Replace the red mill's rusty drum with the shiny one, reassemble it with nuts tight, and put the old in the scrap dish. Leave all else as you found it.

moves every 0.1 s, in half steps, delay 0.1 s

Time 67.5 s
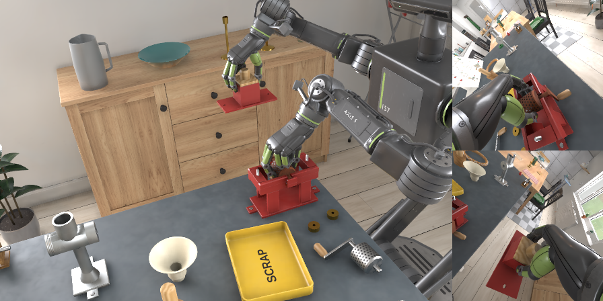C535 R502640533500600500406500465052t515512624i524579626m506579626r490542556l478541552e535622612 L521669471500600500594500535041t515482624i524425625m506425625r490460561l479461555e584636415

L503458500r500499497l500499498
L503436500
L503418500
L504402498t502473493m500513496r499499499l500499499
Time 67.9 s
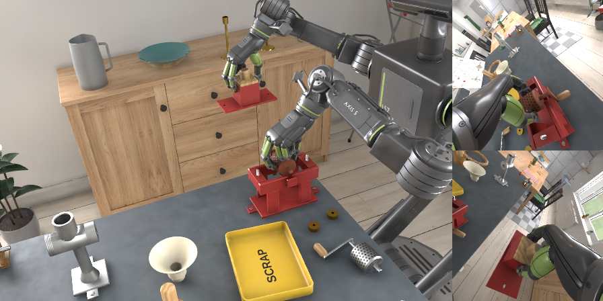C535 R502640533500600500406500465052t515512624i524579626m506579626r490542556l478541552e535622612 L521661471500600500594500535041t515482624i524425626m506425625r490459557l479460552e584632416

L503396492499502502500
L498408466501504508500
L494428435505506516500r500498499l500499499
L489460409506508522500e558516444
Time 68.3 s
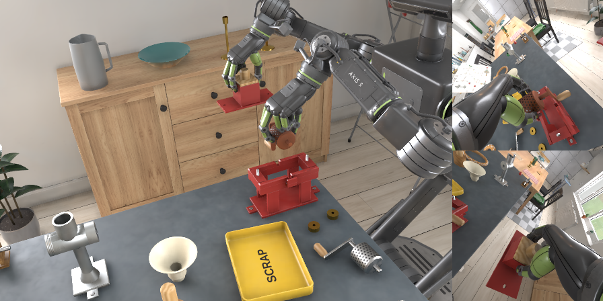C535 R502640534500600500406500465052t515512624i524579626m506579626r490542556l478541552e535622612 L520641468498600500594502534041t515482624i524425626m506425625r490458557l478459551e585622417

L487490395508508526500e571538433
Rt503531494i498484497m500485496r499501500l500501499 L487508392508508529500
L486516396508510529500
L487530402508510529500
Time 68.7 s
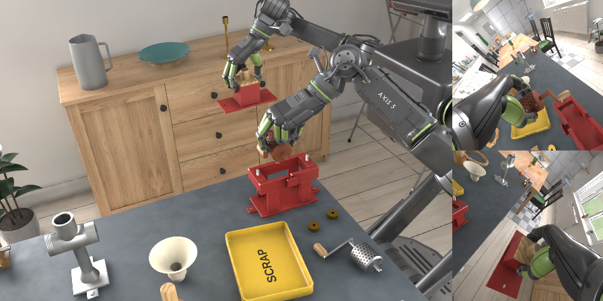C535 R502640533500600500406500465052t515512624i524579626m506579626r490542556l478541551e535622612 L516637446479598507594518529041t515482624i524425626m506425625r490457556l478458551e600630404

L487546405507510530500
L488560413507510530500
L490570424508510529500e577552478
L490576430509510527500
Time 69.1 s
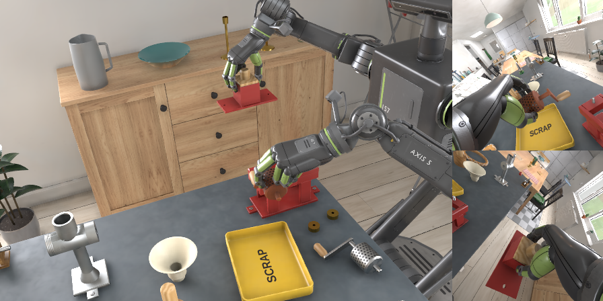C535 R502640533500600500406500465052t515512624i523579625m507579626r490543556l478542551e535622612 L512647425460590514590537523041t515482624i524426626m506425625r490457556l478458551e617645395

L491580433509508527500
L491584443506506525500
L493586457505506519500
L495574476504504511500
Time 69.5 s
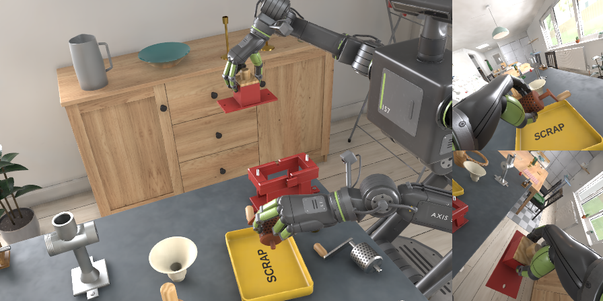C535 R503640533500600500406500465052t515512624i523579625m507579626r490543556l478542551e535622612 L509666411444580522583552520041t515482624i524426626m506425625r490457556l478458551e630654393

L498556493
L500528503
hold
hold
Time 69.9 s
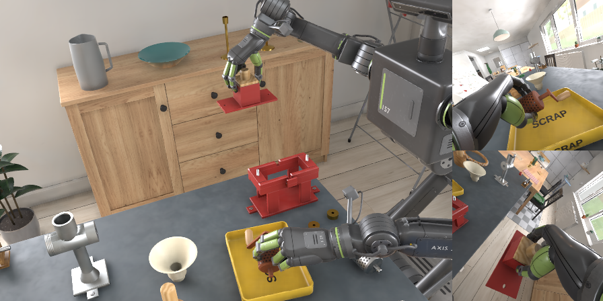C535 R502640533500600500406500465052t515512624i523579625m507579626r490543556l478542551e535622612 L508679407441577525581556519041t515482624i524426626m506425625r490457556l478458551e632659394

hold
hold
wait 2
L501496506
Rt501531494
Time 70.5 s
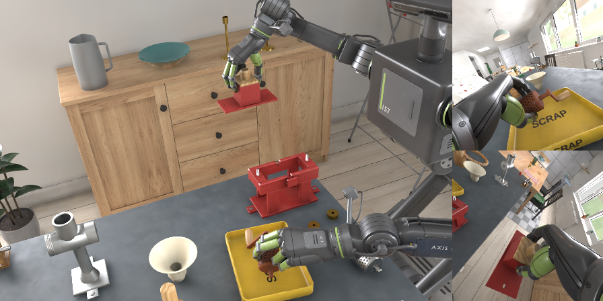C535 R503640533500600500406500465052t515512624i523579625m507579626r490543556l478542551e535622612 L508679408441577524581556519041t515482624i524426626m506425625r490457556l478458551e632658394

hold
hold
L503498500
L503502500t504473493i498513497
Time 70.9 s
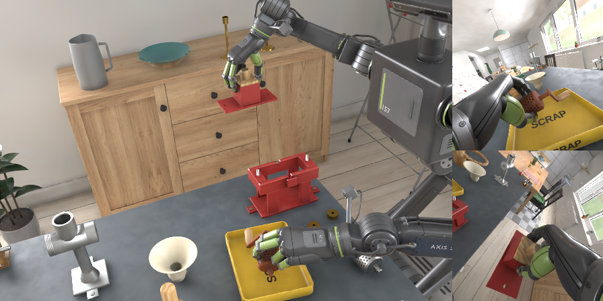C535 R503640533500600500406500465052t515512624i523579625m507579626r490543556l478542551e535622612 L508679408441577525581556519041t515482624i524426626m506425625r490457556l478458551e632659394

L504506501
L504506501
L504506501
L503506500
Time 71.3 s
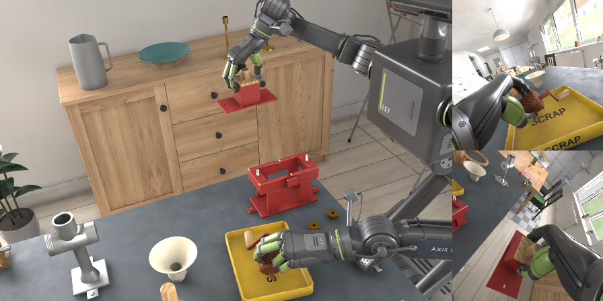C535 R503640533500600500406500465052t515512624i523579625m507579626r490543556l478542551e535622612 L509681408441577525581556519041t516482624i523426625m506426625r490457556l478458551e632659394

L502506501
L503506502
L503506502
L502506501t501473493
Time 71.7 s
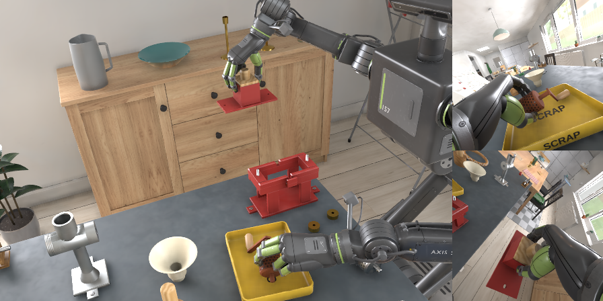C535 R502640533500600500406500465052t515512624i523579625m507579626r490543556l478542551e535622612 L509683407441577525581555519041t516482624i523426625m506426625r490457556l478458551e632660394

L502506501
L502506501
L502508501
L502508504
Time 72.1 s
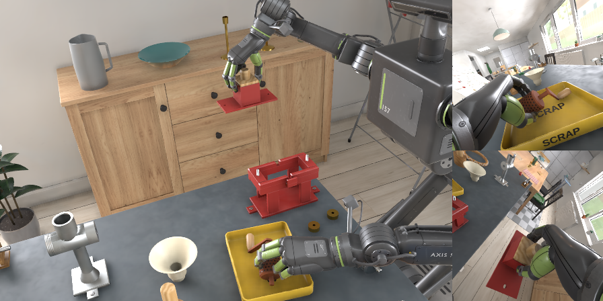C535 R503640533500600500406500465052t515512624i523579625m507579626r490543556l478542551e535622612 L509685407441577525581556519041t516482624i523425625m506426625r490457556l478458551e632660394

L502496501
L502490501
hold
hold
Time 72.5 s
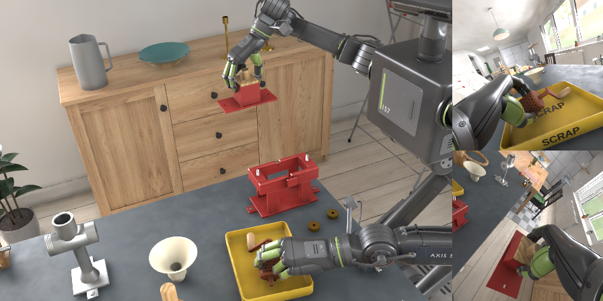C535 R503640533500600500406500465052t515512624i523579625m507579626r490543556l478542551e535622612 L509685407441577525581556519041t516482624i523425625m506426625r490457556l478458551e632660394

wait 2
Lt500477495i500511498m500511497
Lt500490499i500505500m500504499
Lt500501500i500499500m500499500
Lt500503500i499497500m500497500
Rt503531494m500485495 Lt500504500i499495500m500495500
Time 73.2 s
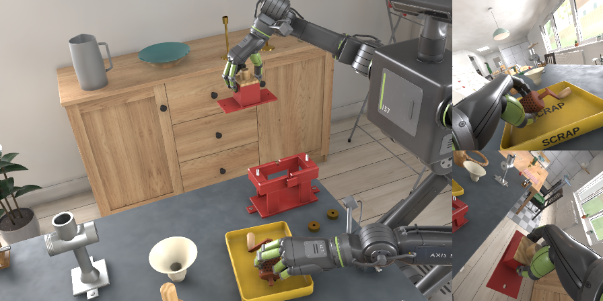C535 R503640533500600500406500465052t515512624i523579625m507579626r490543556l478542551e535622612 L509685407441577525581556519043t516484625i523425626m506425625r490457556l478458551e632660394

Lt500510500i500489500m500490500r500502504l500502503
L502498504t500507500i501492500r500501503l500501503
Lr500502507l501502506
Lr500500504l501500504
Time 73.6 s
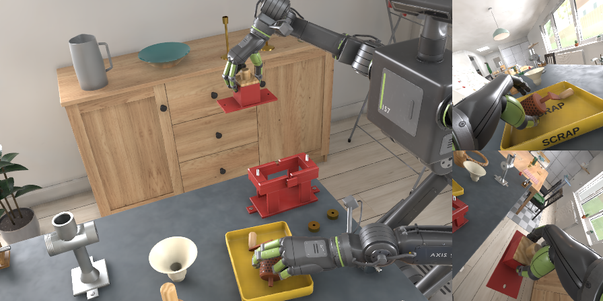C535 R503640533500600500406500465052t515511624i524578625m507579625r490543556l478542551e535622612 L509685407441577525581556519061t515492625i523415626m506416625r490458558l478459553e632660394

Lt500499500r500500504l500500503
Lr500500502l500500502
Lt499498500r500500502
hold
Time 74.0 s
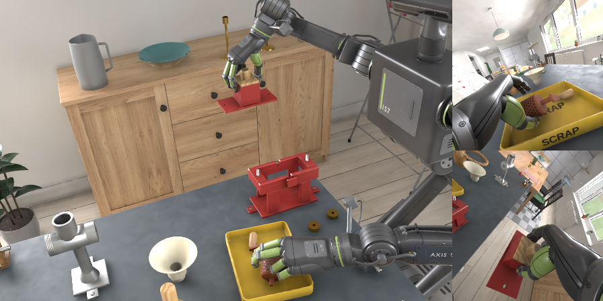C535 R503640533500600500406500465052t515511624i524578625m507579625r490543556l478542551e535622612 L509685408441577525581556519063t515493624i524415626m506415625r490459563l478460557e632660394

Lr500500502l501500501
L502496501t500498500r500501501
L508480499t501500500r500501501
L515460496l500501501
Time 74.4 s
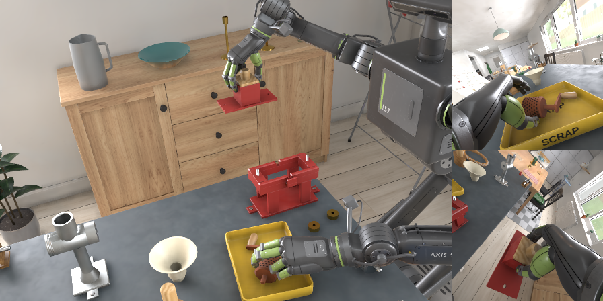C535 R503640533500600500406500465052t515511624i524578625m507579625r490543556l478542551e535622612 L509685408441577525581556519062t514491624i524415626m506415625r490459565l479460559e632660394

L527440498498496496500
L537430501497492488500
L545434504494490478500
L551450509495486471500
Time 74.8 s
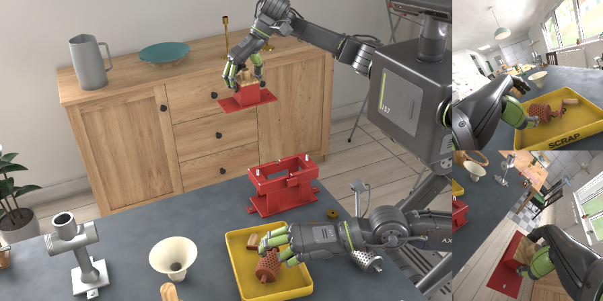C535 R503640533500600500406500465052t515511624i524578625m507579625r490543556l478542551e535622612 L514674407444580522582552521062t515492624i524415626m506415625r490460566l479461560e636656393

L564468511494484468500
L579482512491484468500
L585490514491484468500
L585496514494484468500
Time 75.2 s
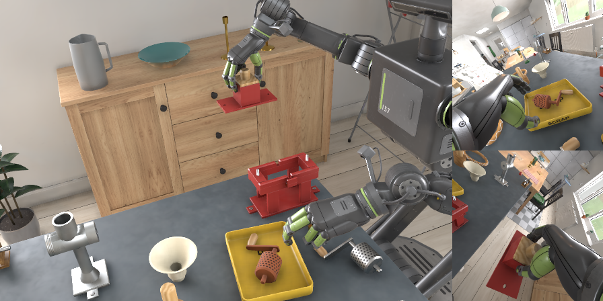C535 R502640533500600500406500465052t515511624i524578625m507579625r490543556l478542551e535622612 L528667408461591512589534529062t515492624i524415626m506415625r490460566l479461560e642650392

L582500515494484468500
L580502513493484467500
L576504512493484467500
L572506512494484468500
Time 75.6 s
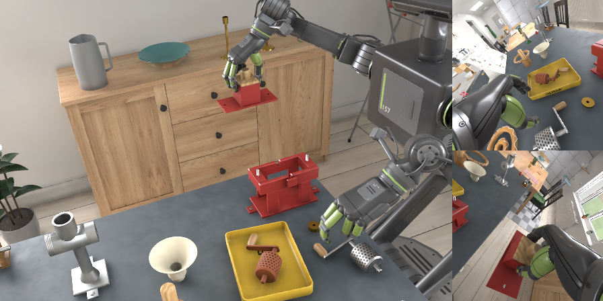C535 R503640533500600500406500465052t515511624i524578625m507579625r490543556l478542551e535622612 L547667411483598504591514540062t515492624i524415626m506415625r490460566l479461560e646646392

L553520510495490476500
L530534507497496488500
L515528504
L506510502501500498500
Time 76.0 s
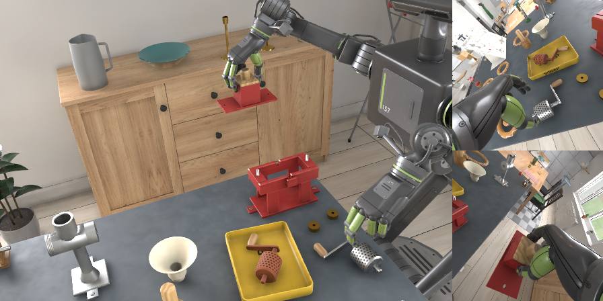C535 R503640533500600500406500465052t515511624i524578625m507579625r490543556l478542551e535622611 L559671412499600499588501547062t515492624i524415626m506415625r490460566l479461560e648646393

hold
hold
L500518503500504500500
L500540503500506500500
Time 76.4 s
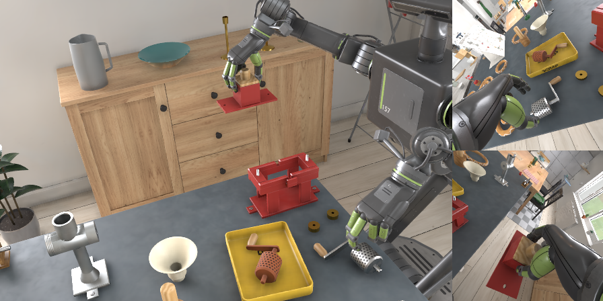C535 R502640533500600500406500465052t515511624i524578625m507579625r490543556l478542551e535622611 L560673412500600500588500547062t515492624i524415626m506415625r490460566l479461560e649646393

L503552502
L502554501
L502544501
L502530501
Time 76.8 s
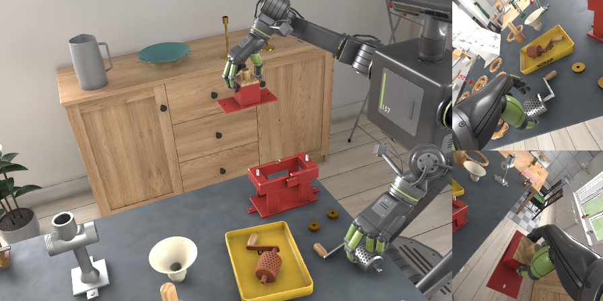C535 R503640533500600500406500465052t515511624i524578625m507579625r490543556l478542551e535622611 L560684412500600500589500545062t515492624i524415626m506415625r490460566l479461560e652647393

L502514501
hold
hold
Lt500494500i500506500m500506500
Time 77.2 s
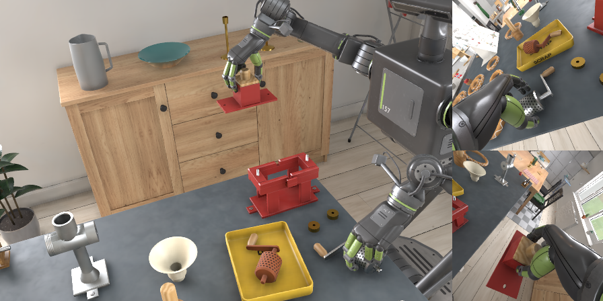C535 R502640533500600500406500465052t515511624i524578625m507579625r490543556l478542551e535622611 L560688412500600500589500545062t515492624i524415626m506415625r490460566l479461560e653648393

Lt500488500i500512500m500512500
Lt500488500i500512500m500512500
Lt500489500i500512500m500512500
Lt500501500i500501500m500501500
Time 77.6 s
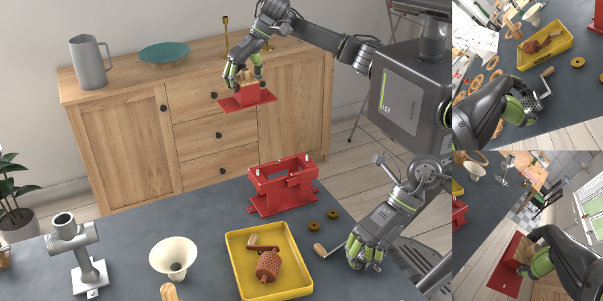C535 R503640533500600500406500465052t515511624i524578625m507579625r490543556l478542551e535622611 L560688412500600500589500545044t515484625i524425626m506425626r490460566l479461560e653648393

Lt500490498i499504499m500504498r500500499l500500499
Lt501479496i499508498m500507497r500500497l501500497
Lt502473493i499512497m500511496
Lt502475494m500512496r500500497l501499497
Lt502473494i499514497m499514496r500500497l501499497
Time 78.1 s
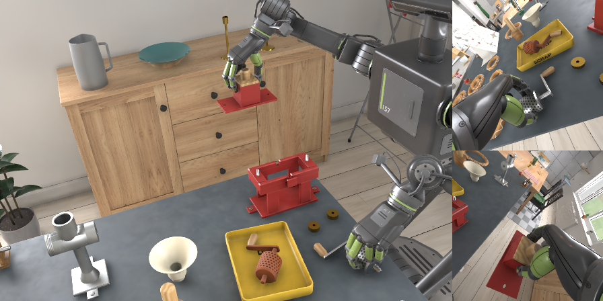C535 R503640533500600500406500465052t515511624i524578625m507579625r490543556l478542551e535622611 L560688412500600500589500545042t515482624i524426625m507425625r490460563l479461557e653648393

hold
Lr500500497l500500498
hold
L500494503r500499497l500500498
L500472503
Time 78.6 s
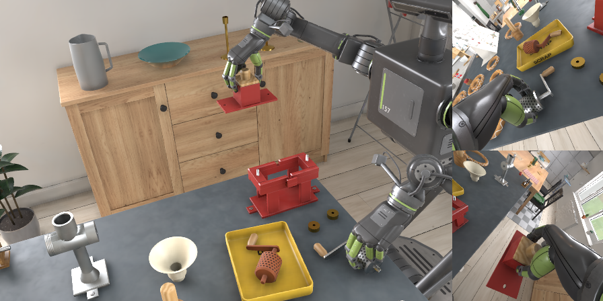C535 R503640533500600500406500465052t515511624i524578625m507579625r490543556l478542551e535622611 L560688412500600500589500545041t515482624i524426625m506426625r490460560l479460554e653648393

L499446504
L492422517500502500500t503473493r499499498l500499499e468490493
L482410534e439488491
L467414553500504500500e412490493
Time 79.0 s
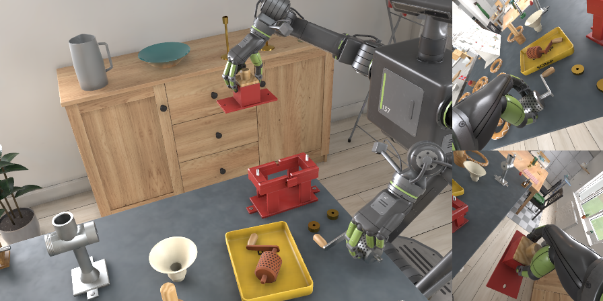C535 R503640533500600500406500465052t515511624i524578625m507579625r490543556l478542551e535622612 L559678414500600500590500544041t515482624i524426625m506426625r490459557l479460552e649647393

Re500500500 L457430570500508500500t502473493r500498499l500499499e396486501
L452438577500508500500
L451442581500506500500
L450444582499506502500
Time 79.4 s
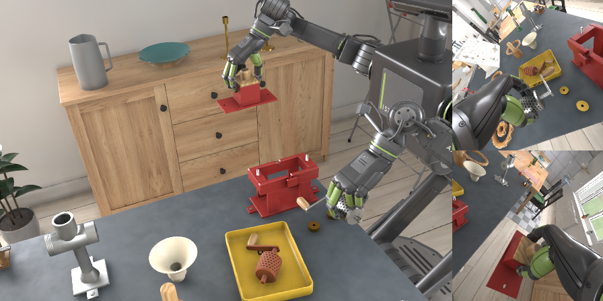C535 R502640533500600500406500465052t515511624i524578625m507579625r490543556l478542551e535622611 L549662427500600500592499540041t516482624i524426625m506426625r490457556l478458551e627643393

L449450584499508502500
L447462586e409458541
L445474589e419448547
L442484589
